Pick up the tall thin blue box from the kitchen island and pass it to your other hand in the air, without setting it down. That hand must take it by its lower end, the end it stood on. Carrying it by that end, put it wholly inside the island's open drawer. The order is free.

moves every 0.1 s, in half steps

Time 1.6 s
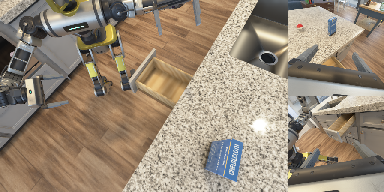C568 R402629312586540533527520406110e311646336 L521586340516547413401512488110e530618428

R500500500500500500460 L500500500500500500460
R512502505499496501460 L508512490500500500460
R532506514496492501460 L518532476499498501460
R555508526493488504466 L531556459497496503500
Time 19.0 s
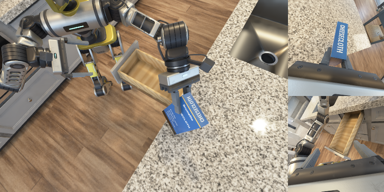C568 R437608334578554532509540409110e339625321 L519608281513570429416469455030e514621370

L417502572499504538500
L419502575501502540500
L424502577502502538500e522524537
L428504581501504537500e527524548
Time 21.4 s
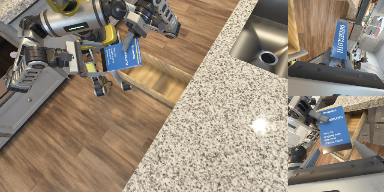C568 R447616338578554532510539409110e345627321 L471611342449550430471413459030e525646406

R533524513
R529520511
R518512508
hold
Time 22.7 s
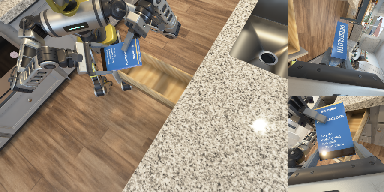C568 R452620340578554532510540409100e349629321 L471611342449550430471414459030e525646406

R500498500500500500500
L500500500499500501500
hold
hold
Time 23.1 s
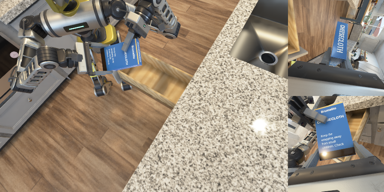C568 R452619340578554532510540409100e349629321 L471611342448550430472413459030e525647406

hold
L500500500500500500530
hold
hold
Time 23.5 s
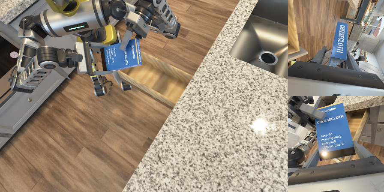C568 R452619340578554532510540409099e349629321 L471611342448550430472413459060e525647406

R500500500500500500497
L505492509
L517480525
L532470541
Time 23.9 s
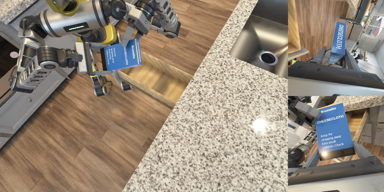C568 R452619340578554532510540409099e349629321 L474608346448550430472413459060e525646406

L540466550
R505512506499504501500 L545462553
R511536515497510508500 L552462552e510478526
R520562525494518514500 L553466547e510476532
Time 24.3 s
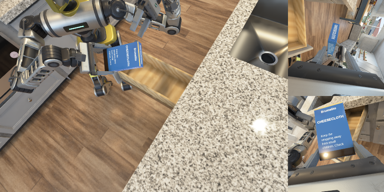C568 R454625342577558527504538408099e349629321 L484600357448549430472413459060e526643410

R527580533491524516500 L549472537e508480527
R535584539490528519500 L534482523e506486519
R542576541489528521500 L516492509
R553560544489528521500
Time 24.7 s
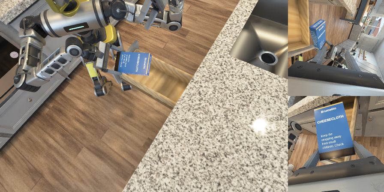C568 R462641351571570507480530407099e357627322 L490597361448550430472413459060e528640414

R564546547489528521500 L500500500
R572540548489528521500
R576544542490526519500
R569556532492520515500
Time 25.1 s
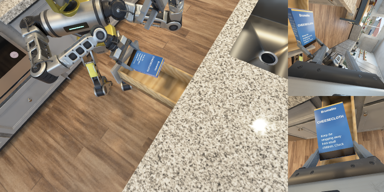C568 R478651360559580489458518411099e381620329 L490597361448550430472413459060e528640414

R557574519495514510500
R541588506498508504500
R524596500
R513598496
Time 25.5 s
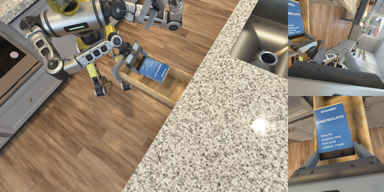C568 R486670362556581484453515413099e391626336 L490597361448550430472413459060e528640414

R509598498
R507584499
R503564500
R501548499 L500500500
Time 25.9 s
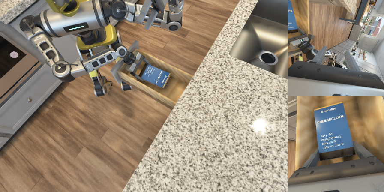C568 R487687361556581485454516413099e392635338 L490597361448550430472413459060e528640414

R500536500
R500524500
hold
hold
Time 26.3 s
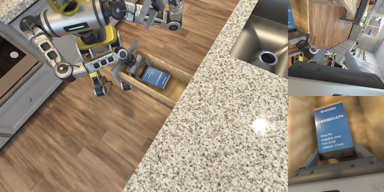C568 R487690361557581484454515413099e392637338 L490597361448550430472413459060e528640414

R499504499
hold
R499504499501500501511
hold
hold
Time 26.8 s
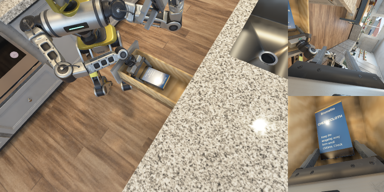C568 R487691361556581484454515413110e392637338 L490597361448550430472413459060e528640414

hold
R499488501
R496470504
R490450507
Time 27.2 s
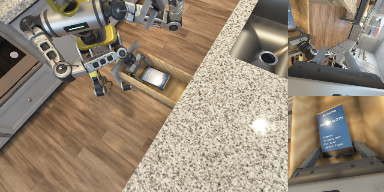C568 R486687362556581485454516413110e391636338 L490597361448550430472413459060e528640414

R488434508
R484424509499498499500
R477422510499496499500
R467422511499494499500
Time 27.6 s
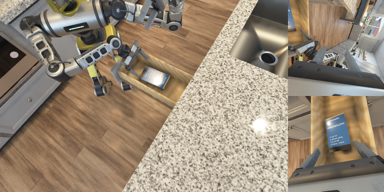C568 R482671364557581485455515412110e389629335 L490597361448550430472413459060e528640414

R460418512497490500500
R458422510496490498500
R464432508497492497500
R476454506499494499500
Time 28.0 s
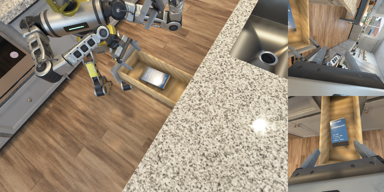C568 R474655366560579487461514409110e384622331 L490597361448550430472413459060e528640414

R489480502
hold
R500500500
hold
R493500501499494499460
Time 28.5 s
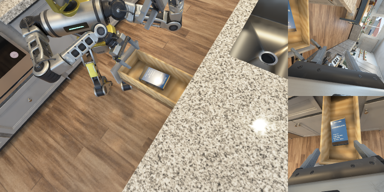C568 R473654366560579488463514408107e383620330 L490597361448550430472413459060e528640414

R480502505497486497460
R463504506496478496460
R453506510496472496460
R446506511493466495462
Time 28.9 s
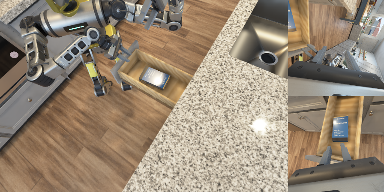C568 R464654368564577496480512403016e375622326 L490597361448550430472413459060e528640414

R443506511493464495500
R443506511495466494500e433506482
R441506512495466494500
R441506512492464494500
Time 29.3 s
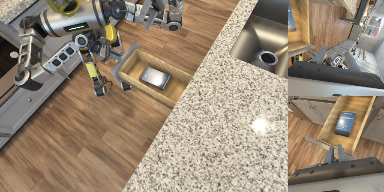C568 R452656370566574509506507400014e360624322 L490597361448549430472413459060e528640414

R441506512493464495500
R443508511493466495500
R443510511495466494500
R456524508496472496500
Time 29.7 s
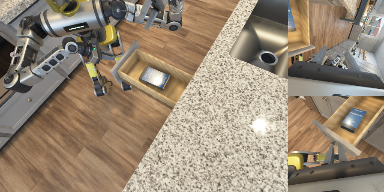C568 R440658373566572522531501405014e345626321 L490597361448550430472413459060e528640414

R477546502497482497500
R496558496
R506554492e497526505
R515536489e508514503
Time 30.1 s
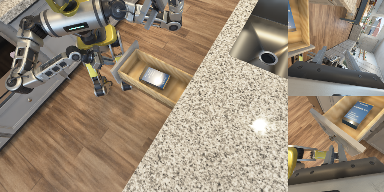C568 R439669372565572525536500407014e340633322 L490597361448550430472413459060e528640414

R521516487
R525504483
R526500482
R534500478
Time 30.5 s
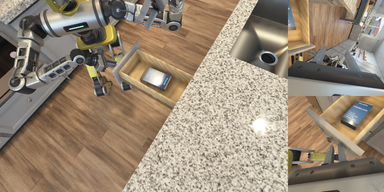C568 R444670369565572525536501407014e343634322 L490597361448550430472413459060e528640414

R540500472
R544500471
R547500469
R549500467
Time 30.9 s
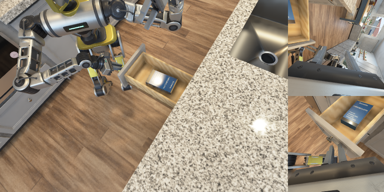C568 R453670362565572526536501407013e350633322 L490597361448550430472413459060e528640414

R549500467
R546500467
R544500468
R540500472
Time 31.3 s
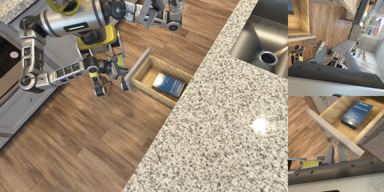C568 R463670356565572526536501407013e357633323 L490597361448550430472413459060e528640414

R531500478
R524500481
R518500487
R503496495
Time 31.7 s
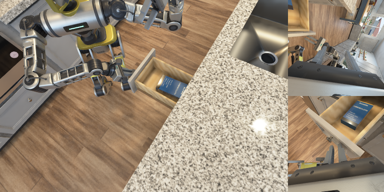C568 R467670353565572526536501407014e361633324 L490597361448550430472413459060e528640414

R481490506
R464474511
R453452505
R453442499
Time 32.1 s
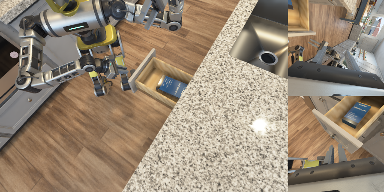C568 R460662354565572525536500407014e355630322 L490597361448550430472413459060e528640414

R460446498
R475464499499498501500
R489484499
hold
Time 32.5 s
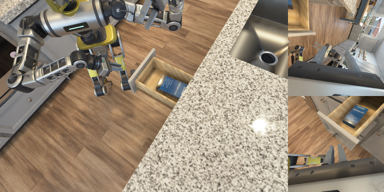C568 R455656354565572525536500407014e350626321 L490597361448550430472413459060e528640414

hold
R500500500500500500540
R500500500500500500540
R500500500500500500540
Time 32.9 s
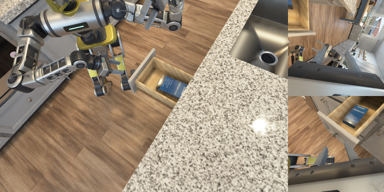C568 R455656354565572525536500407054e350626321 L490597361448550430472413459060e528640414

R500500500500500500516
hold
hold
hold
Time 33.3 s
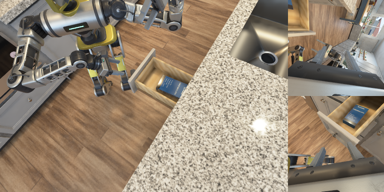C568 R455656354565572525536500407070e350626321 L490597361448550430472413459060e528640414

hold
hold
hold
hold
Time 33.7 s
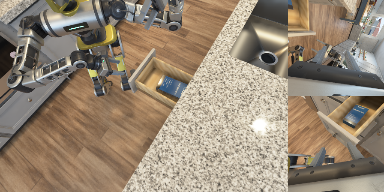C568 R455656354565572525536500407070e350626321 L490597361448550430472413459060e528640414

done
